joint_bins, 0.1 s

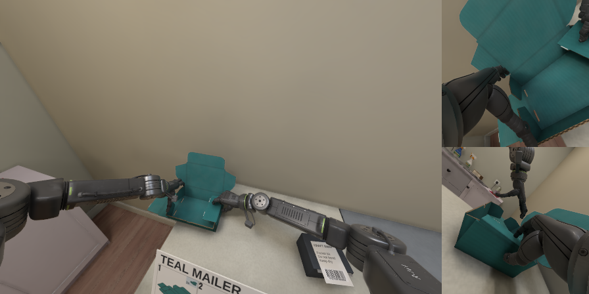R joints 46 40 -73 88 118 -16 -65, 538 -38 862, 25 46 -85, 39 75 53, 24, tips 12 14 105, 12 65 105, 5 36 61, -8 34 55, -18 33 49. L joints 92 38 -122 94 51 -35 64, 583 148 888, 0 0 -100, -95 32 0, 81, tips 12 31 89, 18 -110 89, 3 -111 91, -11 -111 88, -25 -103 72. Torso joints 758. Base. Camera 142 -9 1447, 83 -8 -56, -10 -100 0

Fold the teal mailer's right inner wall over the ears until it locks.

128 128 128 128 128 128 128 68 128 128 128 128 128 128 128 128 128 128 128 128 128 128 128 126 128 128 128 125 128 130 255 128 128 128 128 128 128 128 128 128 128 128 128 128 128 128 128 128 128 128
